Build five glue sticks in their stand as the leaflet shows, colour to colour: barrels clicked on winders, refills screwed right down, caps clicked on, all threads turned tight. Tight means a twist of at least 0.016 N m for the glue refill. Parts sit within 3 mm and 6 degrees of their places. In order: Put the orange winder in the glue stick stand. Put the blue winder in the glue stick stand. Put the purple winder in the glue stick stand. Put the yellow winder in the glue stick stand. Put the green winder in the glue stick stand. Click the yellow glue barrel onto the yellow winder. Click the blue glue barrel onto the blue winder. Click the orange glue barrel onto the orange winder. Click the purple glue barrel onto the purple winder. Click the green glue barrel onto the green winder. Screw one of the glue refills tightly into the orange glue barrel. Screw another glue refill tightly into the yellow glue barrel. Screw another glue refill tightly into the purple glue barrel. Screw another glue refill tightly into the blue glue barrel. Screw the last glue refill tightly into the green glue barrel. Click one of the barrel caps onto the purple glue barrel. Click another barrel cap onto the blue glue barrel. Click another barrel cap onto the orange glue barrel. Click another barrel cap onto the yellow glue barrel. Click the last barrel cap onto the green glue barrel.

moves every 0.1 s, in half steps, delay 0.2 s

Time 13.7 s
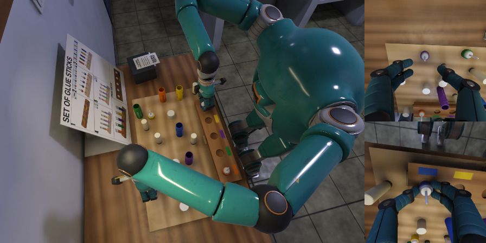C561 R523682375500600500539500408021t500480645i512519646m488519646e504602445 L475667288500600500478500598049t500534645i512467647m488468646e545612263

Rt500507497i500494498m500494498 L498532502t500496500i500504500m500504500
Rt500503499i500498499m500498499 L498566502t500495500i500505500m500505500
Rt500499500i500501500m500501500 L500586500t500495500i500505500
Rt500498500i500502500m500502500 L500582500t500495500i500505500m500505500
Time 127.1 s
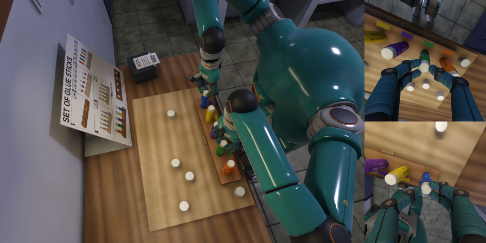C561 R524658373499600500446500584015t500483645i512516646m488516646e517576444 L538659319500600500553500415015t500516646i512483647m488484646e563605249

R500500500500454500500t500495500i500506500m500505500e496506504 L500500500502454500500t500507500i500494500m500494500e506488500
R500500502500414500500 L502500502502414500500t500505500i500497500m500496500
R500500502498396500500 L502500502500394500500
R500500502498392500500t500498500e486522509 L500500502500390500500e504484504
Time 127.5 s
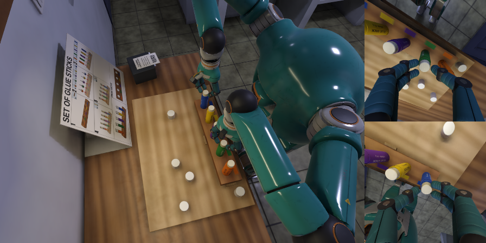C561 R524658374500600500427499568024t500479645i512520646m488520646e517577445 L538659319500600500572500431025t500521646i512478647m488479646e564604249

R500500502500390500500t500499501 L500500502502390500500
R500500502500390502500 L500498500502390500500
R498500500498390502500e488522506 L500500500500390500500e504486504
R498500502498392500500 L498500502500390500500
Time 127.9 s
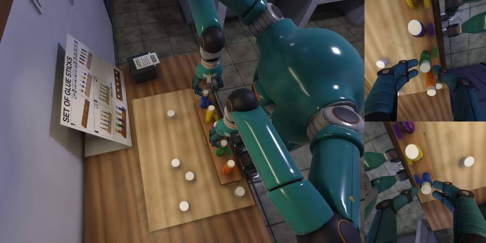C561 R524658374500600500400500493028t500477645i512523646m488522646e514582446 L538659320500600500600500506028t500523646i512477647m488478646e564601250

R500500502500390500500 L498500502502388500500
R500500500500390502500e490520500 L498500500502390500500e504486504
R498500500500392502500 L498500500500390498500
R498500500500392500500 L500500502500390500500
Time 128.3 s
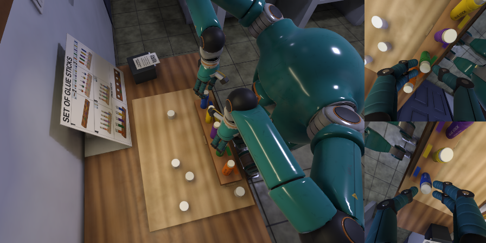C561 R524658374500600500446500416029t500477646i512523646m488522646e510588448 L538659320500600500554500584028t500523646i512477647m488478646e565597250

R498502500500390500500e492520500 L498500502502388500500e506486502
R498500500500390500500 L498500500502398500500
R498500500500390502500 L500498498500436500500
R498500500498400502500e494518498
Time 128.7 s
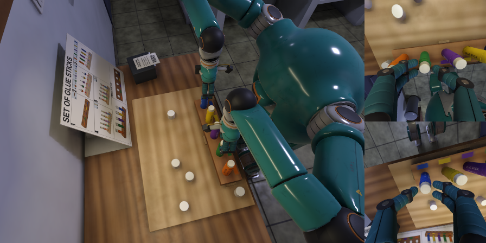C561 R524658374500600500515500401029t500477646i512523646m488522646e509592448 L537659320500600500484500599028t500523646i512477647m488478646e566595251

R500500500500438500500
R500500500500478500500
hold
hold
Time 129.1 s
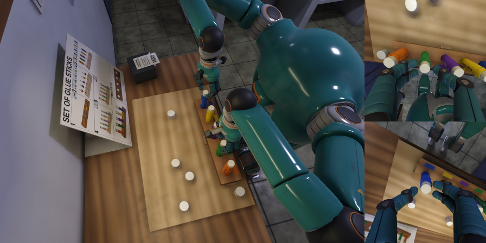C561 R523658374500600500568500426029t500477646i512523646m488522646e507595448 L537659320500600500466500594028t500523646i512477647m488478646e566595251

R500500500500504500500t500505500i500497501m500497501 L502502502500502500500t500496500i500505500m500504500
R498500502500506500500t500506500i500496501m500496501 L504502504500504500500t500495500i500506500m500505500
Rm500496500 L502500502500504500500t500495500
Rt500506500i500494500m500494500 Lt500495500i500506500m500505500
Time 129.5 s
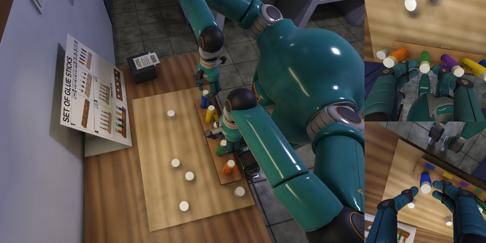C561 R523658374500600500566500425024t500480646i512521647m488521647e507595448 L538659320500600500468500595023t500521646i512481647m488480647e566595251

Rt500506500i500494500m500494500 L500500500t500495500i500506500m500505500
R500500500500508500500t500506500i500494500 L500500500500508500500t500495500i500506500m500505500
R502502500500546500500t500502499i500498499m500499499 L502502500500548500500t500499499i500502499m500501500
R502504500502588498500t500507496i500494497m500495497e506482498 L502504500500588500500t500493497i500506497m500504498e498506500
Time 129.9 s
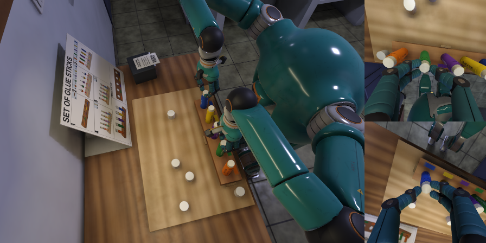C561 R523658374500600500564500423015t500484646i512517648m488516648e507595448 L538659320500600500471500596015t500517646i512485648m488485647e566595251

R502504500502608498500t500513494i500490496m500490496 L502504500500608500500t500487494i500510495m500508496
R502504500500610500500t500516493i500487495m500488496 L502504500498612500500t500484493i500513495m500511496
R502504500500610500500e510478500 L502504500498612500500e494514498
R500504500500612498500 L500502498500612500500
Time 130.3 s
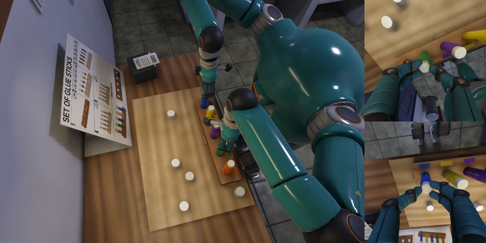C561 R523658374500600500506500400013t500485645i512517647m488515646e509592448 L538659321500600500534500594013t500516645i512486647m488486646e566596251

R500504498500612498500 L500504498500612500500
R502504498500610500500e510478496 L500504498500612500500e498512496
R502504498502610500500 L500504498498612500500
R500506498502610498500e510478494 L500506498498612500500
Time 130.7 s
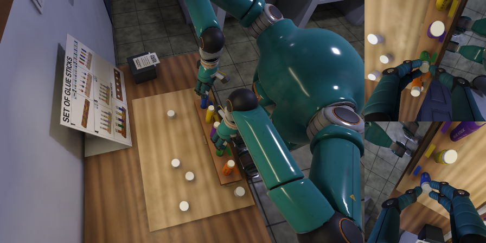C561 R524659374500600500430500429013t500486645i512516647m488515646e510588448 L538660320500600500593500537013t500516645i512486647m488486646e564600250

R500506498500610498500 L500506498500610500500e498512498
R500506498500610500500 L500506498500610500500
R500506498500610500500 L500506498500612500500
R498506498500612498500e514478493 L498506498498606500500e496514498
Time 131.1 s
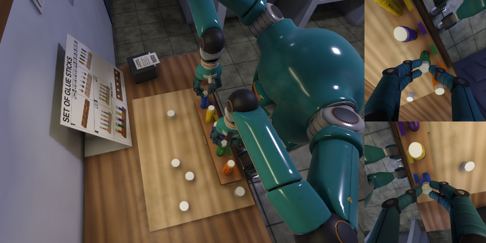C561 R524659374500600500400500504013t500486645i512516647m488515646e513583447 L538660320500600500590500456013t500516645i512486647m488486646e564602249

R498506500502612498500 L498506498498566500500
R498508500502604498500
R498508500500564500500
R500508500500524500500
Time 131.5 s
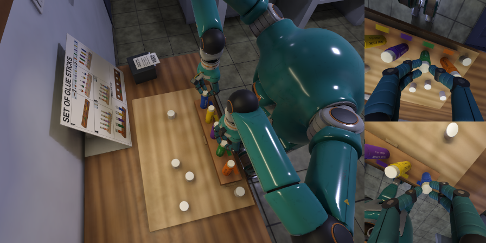C561 R524659374500600500443500582013t500486645i512516646m488515646e516577445 L538660320499600500548500412013t500516645i512486647m488486646e564604249

hold
hold
R498502500t500511495i500491497m500492497 L500502500t500489496i500509497m500508497
R498500500t500504499i500497499m500497499 L500498500t500496499i500503499m500503499
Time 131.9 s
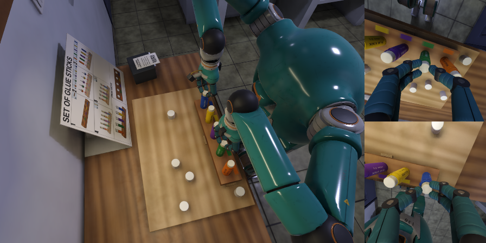C561 R524659374499600500452500588013t500486645i512516646m488515646e517576445 L538660320499600500548500412013t500516645i512486647m488486646e563604249

R500500500t500499500i500501500m500501500 Lt500501500i500499500m500499500
R500500500t500498500i500502500m500502500 Lt500502500i500498500m500498500
Rt500497500i500503500m500503500 Lt500503500i500497500m500497500
R498496500500498500500t500496500i500504500m500504500 L498496500500496500500t500504500i500496500m500496500
R496474500500494500500t500486500i500512500m500513500 L496472498500476500500t500512500i500487500m500487500
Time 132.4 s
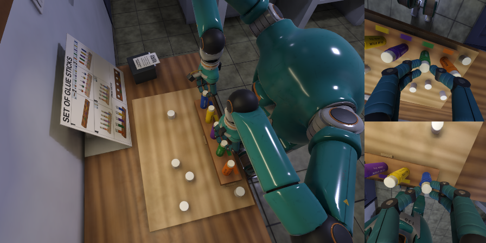C561 R524659374500600500452500588016t500484646i512518647m488516646e517576445 L538660320500600500548500412016t500518645i512484647m488484646e563604249

R486456497500490500500t500488500i500509500m500511500e512486508 L488456492502450500500t500510500i500489500m500489500
R451482486500484500500t500492500m500508500e496504496 L461484470502420500500
R417526477500478500500e473532481 L432526449500398498500
R399562474500476500500e461550472 L417560437500386498500
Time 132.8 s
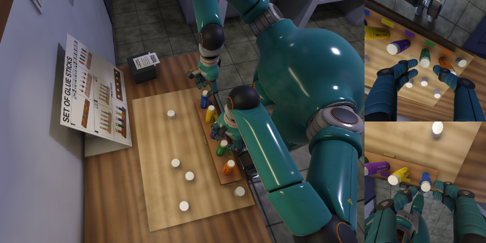C561 R522654373500600500448500586036t500473646i512526647m488525647e518575446 L537654319499600500564500423035t500527645i512475647m488475646e564602249

R401576474500478500500e459556468 L419576439500384500500
R411578476500478500500e463556465 L428580445500386502500
R419574479498478502500 L434576449498390502500
R437564485498482502500 L448562460500410502500
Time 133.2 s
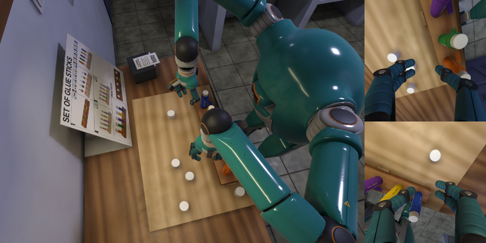C561 R503664368501600501435500576040t500471646i512528647m488528647e511584440 L521665307501600500600499495040t500529645i512471647m488472646e566606247

R458546490498488502500 L465542475500436502500
R480522493498492502500 L484522489500466502500
R494506498 L496508496
L500502500
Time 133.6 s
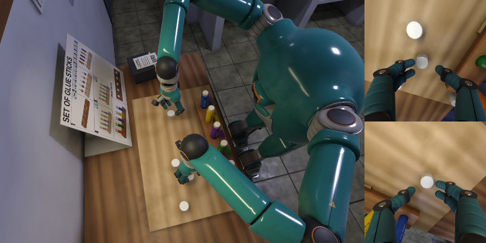C561 R489678365501600500425500566040t500471646i512529647m488528647e505595434 L509678299501600500581499559041t500529645i512471647m488472646e563612247

hold
hold
hold
L502516500t500495500i500506500m500505500
L502530500e494502502
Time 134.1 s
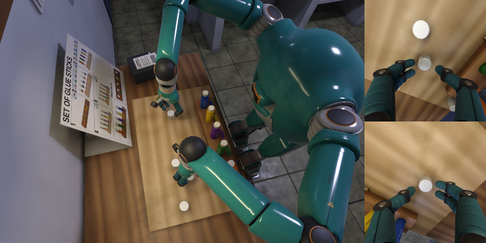C561 R488678365500600500424500565040t500471646i512529647m488528647e505595434 L509679298500600500578500562041t500529645i512471647m488472646e563613247

L500532500e494506504
L498524500t500495500i500506500m500505500
L500516498t500495500i500506500m500505500
Li500506500
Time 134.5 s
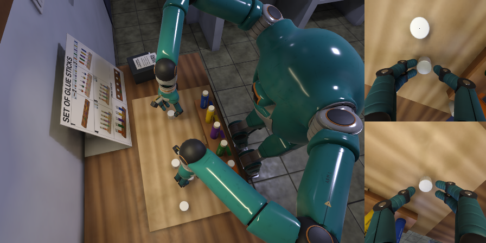C561 R488678365500600500424500565040t500471646i512529647m488528647e505596434 L509685298500600500579500562031t500525645i512477647m488476646e563614247

Lt500501500i500501500m500505500
Lt500497499i500504499m500502500
Lt500489497i500509497m500507498
Lt500481493i500514495m500511496
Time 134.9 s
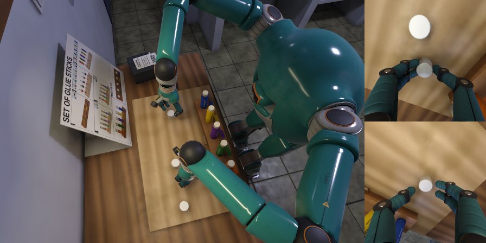C561 R488678365500600500424500565040t500471646i512529647m488528647e505596434 L509686298500600500579500562026t500523646i512480647m488480647e563614247

L502496502t500485495i500511496m500509497
L504472508i500512496m500510497
L511446520500496500500
L524428543500484500500
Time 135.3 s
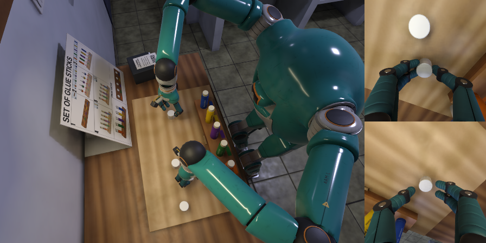C561 R488678365500600500424500565040t500471646i512529647m488528647e505596434 L509686298500600500579500562022t500520645i512481647m488481646e563614247

L537420565500470500500
L547424578500452500500
L552432586500438498500t500485494i500514495m500512496e475452531
L552436588502432498500t500483493i500515494m500513495
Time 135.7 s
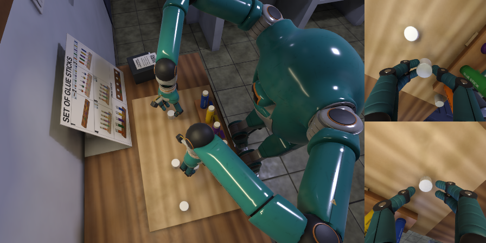C561 R488678365500600500424500565040t500471646i512529647m488528647e505596434 L514671307499600500571500571022t500520645i512481647m488481647e562608249

L554438590502430498500t500481492i500517494m500514495
L552446586502430498500i500516494
L547456580502434498500e474450551
L534484559500446498500m500514495
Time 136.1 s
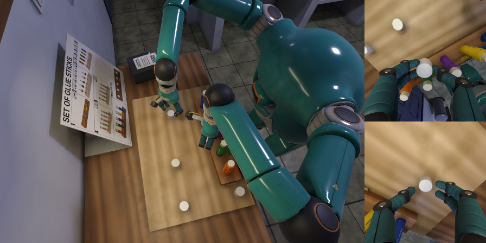C561 R488678365500600500424500565040t500471646i512529647m488528647e505595434 L527655328500600500523500597022t500520645i512481647m488481646e554596260

L521510533500460500500
L509516514502478500500t500484494i500514495m500512496
Lt500487496i500512497m500510497
hold
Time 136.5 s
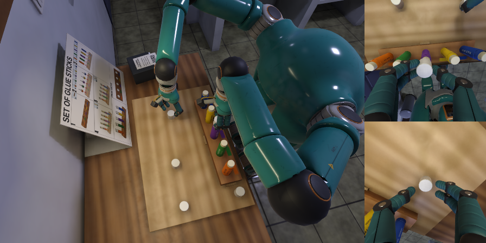C561 R488678365500600500424500565040t500471646i512529647m488528647e505596434 L534653338500600499488501599022t500520645i512481647m488481646e551591266

Li500512496
Lt500486495
hold
hold
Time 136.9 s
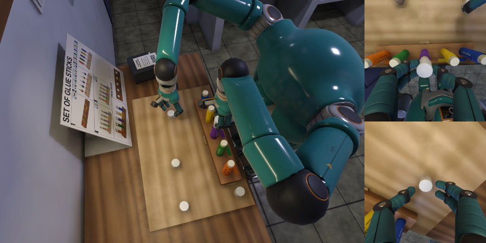C561 R488678365500600500424500565040t500471646i512529647m488528647e505596434 L534653339500600500485500599022t500521645i512481647m488481646e551591266

L498504500498500500500
L496506500496500502500
L496516500
L498524500
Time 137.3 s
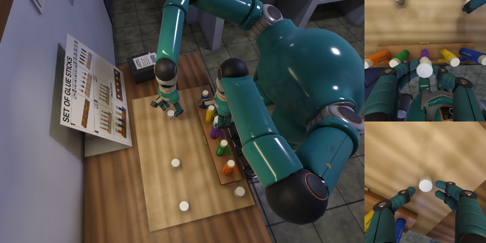C561 R488678365500600500424500565040t500471646i512529647m488528647e505596434 L534654339500600499485501599022t500521645i512481647m488481646e551591266

L500528500
L502526500
L502528500
L500532500t500484494i500513496m500511497
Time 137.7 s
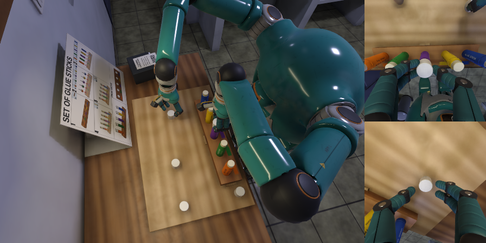C561 R488678365500600500424500565040t500471646i512529647m488528647e505596434 L534659339499600498485502599022t500521645i512481647m488481646e549594267

L500520498t500486495i500511496m500509497
L500514498t500485494i500513496m500511496
L500506498t500483493i500515495m500513495
L500500498t500481492i500516494m500514495
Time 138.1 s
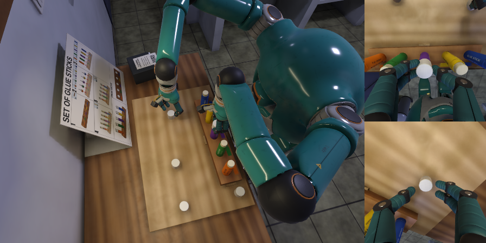C561 R488678365500600500424500565040t500471646i512529647m488528647e505596434 L533662339498600499485501599022t500520645i512481646m488481646e548595266

L500500498i500516495
hold
hold
hold
R500514498t500505500i500495500m500495500 L500498500t500490497i500508498m500507498
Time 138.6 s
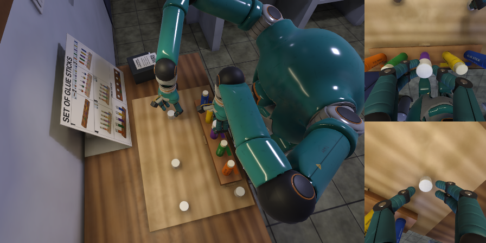C561 R488678365500600500424500565040t500471646i512529647m488528647e505596434 L533661339499600499485501599022t500520645i512481646m488481646e548595266

R500528498 Lt500501500i500501500m500501500
R500532498t500505500i500495500 Lt500502500i500499500m500499500
R500526498t500505500i500495500m500495500 Lt500503500i500497500m500497500
Rt500505500i500495500m500495500e500500494 Lt500503500i500496500m500496500
